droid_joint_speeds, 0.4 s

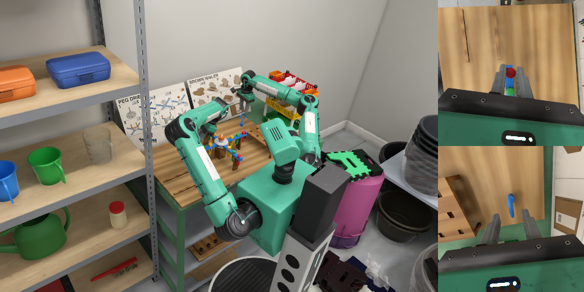R joints 118 54 -112 70 -76 95 -67, 663 -498 133, 1 0 -100, 99 -16 1, 38. L joints 128 -1 -111 84 -69 99 -39, 562 -25 177, 21 45 -87, 92 -39 2, 17. Torso joints 454. Base. Camera -418 921 1166, 53 -60 -60, -71 -70 7

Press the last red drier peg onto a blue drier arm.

[0.00, 0.00, 0.00, 0.00, 0.00, 0.00, 0.00, 0.65, -0.10, -0.02, -0.07, 0.09, -0.07, -0.12, 0.11, 1.00, 0.001, 0.000, 0.000, 0.000]
